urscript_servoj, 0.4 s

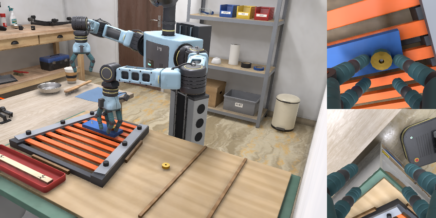R joints 112 64 -93 118 -74 100 75, 400 -241 198, 0 0 -100, -94 34 0, 60, tips 19 -38 131, 19 38 131, -19 37 131, -19 -38 131. L joints 89 53 -91 109 -96 86 156, 474 205 74, 9 2 -100, -17 99 0, 30, tips 19 23 131, 19 -23 131, -19 -23 131, -19 24 131. Torso joints 659. Base. Camera 914 1172 587, -54 -75 -38, -82 57 4
servoj([1.9514, 1.1212, -1.6264, 2.0677, -1.2891, 1.7392, 1.3127]) # right
rq_move(118) # right
set_thumb([0.019, -0.038, 0.131]) # right
set_index([0.019, 0.038, 0.131]) # right
set_middle([-0.019, 0.037, 0.131]) # right
set_ring([-0.019, -0.038, 0.131]) # right
servoj([1.5579, 0.9236, -1.5936, 1.9038, -1.6776, 1.5052, 2.7253]) # left
rq_move(187) # left
set_thumb([0.019, 0.023, 0.131]) # left
set_index([0.019, -0.023, 0.131]) # left
set_middle([-0.019, -0.023, 0.131]) # left
set_ring([-0.019, 0.024, 0.131]) # left
set_torso([0.659])
set_base([0.000, 0.000, 0.0000])

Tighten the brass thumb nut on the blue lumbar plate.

set_index([0.019, 0.038, 0.132]) # right
set_middle([-0.019, 0.038, 0.131]) # right
servoj([1.5558, 0.9239, -1.5903, 1.9065, -1.6749, 1.4933, 2.5735]) # left
rq_move(242) # left
set_thumb([0.018, -0.010, 0.114]) # left
set_index([0.019, 0.023, 0.101]) # left
set_middle([-0.019, 0.023, 0.103]) # left
set_ring([-0.019, -0.022, 0.103]) # left
set_base([0.000, 0.000, -0.0003])
